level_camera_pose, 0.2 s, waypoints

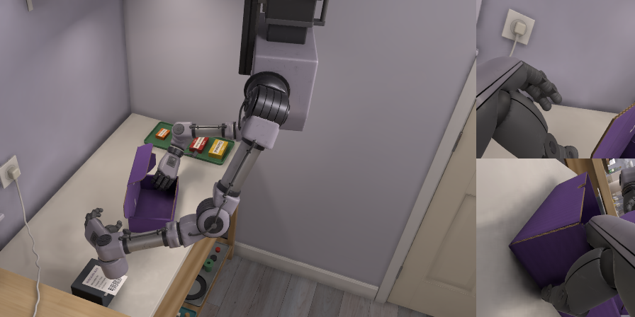R -203 1362 1442, -47 87 -13, 5 -12 -99, 4, tips 15 34 124, 21 53 124, 5 53 125, -11 54 122, -30 55 109. L -333 1223 1135, 16 42 89, 91 29 -30, 56, tips 15 -12 124, 24 -83 125, 5 -83 125, -14 -82 122, -36 -83 110. Base. Camera 1380, 5 64 77, 100 -7 0
R449841610453587487505488401004t500500500i500500500m500500500r500500500l500500500 L417806534516542589591529470056t500500500i500500500m500500500r500500500l500500500 B500500500

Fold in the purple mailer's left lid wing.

R449844611454588488505489401000t503526489i499488495m500494497r500497499l500499500 L414808536519538591598503478056t500501500
